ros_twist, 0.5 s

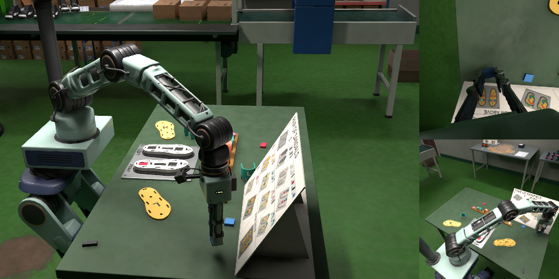R 550 -406 886, 0 0 -100, -34 94 0, 27. Base. Camera 677 -1363 1616, -13 89 -43, 99 13 -3

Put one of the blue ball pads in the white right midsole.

twist: {linear: {x: -0.099, y: 0.206, z: 0.031}, angular: {x: 0.03, y: 0.05, z: -0.19}}
gripper: {position: 0.016}
cmd_vel: {linear: {x: 0.000, y: 0.000}, angular: {z: 0.000}}
